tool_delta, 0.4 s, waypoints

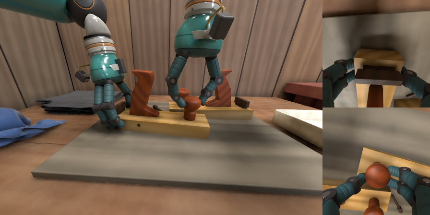R 68 67 240, -2 100 -1, -99 -2 -15, 32, tips 0 -24 145, 12 26 146, -12 24 146. L -99 120 268, 21 98 -4, 17 0 98, 62, tips 0 42 145, 12 -37 146, -12 -38 146. Base. Head -5 20. Camera 155, 0 34 94, 100 0 0

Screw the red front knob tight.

R503501500499501598485t500526489i500479493m500479493 L500500500500500499486t500471493i500523495m500524494 B500500500
